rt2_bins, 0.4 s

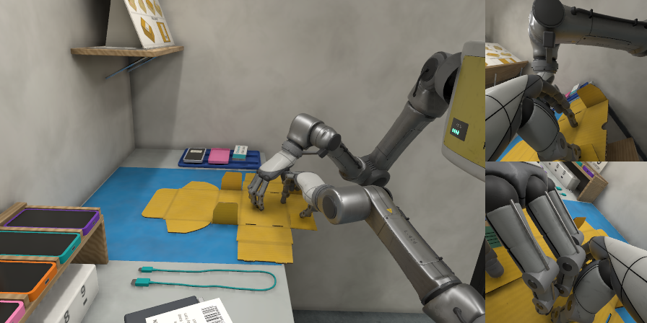R 536 -164 868, 1 0 -100, 89 46 1, 64, tips 12 11 134, 25 91 135, 6 92 135, -11 93 131. L 464 -122 897, 20 -58 -79, -25 75 -61, 63, tips 12 -12 134, 25 -92 136, 7 -92 135, -11 -93 131. Base. Camera 633 731 1316, -1 -94 -34, -100 0 3

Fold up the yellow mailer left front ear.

0 130 125 133 128 128 163 95 128 128 128 128 128 128 128 128 128 128 128 128 115 132 131 131 129 156 92 128 130 127 128 128 128 128 128 128 128 128 128 128 128 128
